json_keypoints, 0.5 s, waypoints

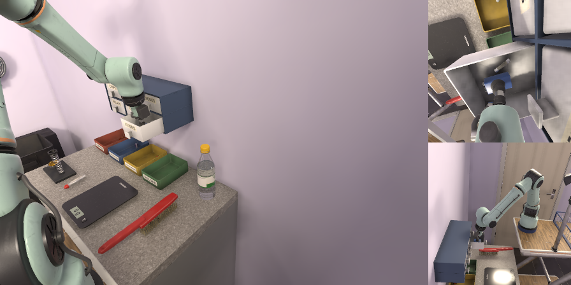R 690 280 262, 16 6 -99, 99 0 16, 0. Camera 306 -370 613, 65 56 -51, 64 -77 -2
{"arm": {"points": [670.8, 272.5, 380.7, 679.8, 279.8, 260.8, 699.6, 279.8, 264.0]}}

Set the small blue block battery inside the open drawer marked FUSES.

{"arm": {"points": [670.8, 273.1, 378.5, 660.3, 280.2, 255.4, 719.5, 280.2, 265.0]}}
